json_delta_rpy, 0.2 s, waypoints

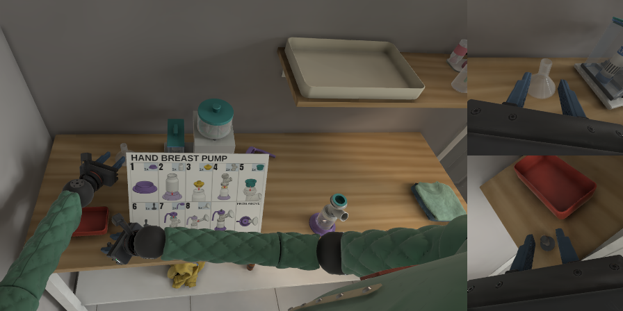R 601 321 40, 48 53 -70, 74 -68 -1, 36. L 899 254 74, 76 -59 -29, -61 -79 0, 46. Base. Camera 117 240 1014, 55 -33 -77, -37 -92 12

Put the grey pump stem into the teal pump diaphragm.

{"right": {"position": {"x": 0.9, "y": 1.7, "z": -1.6}}, "left": {"position": {"x": -0.3, "y": -0.3, "z": 0.4}}}
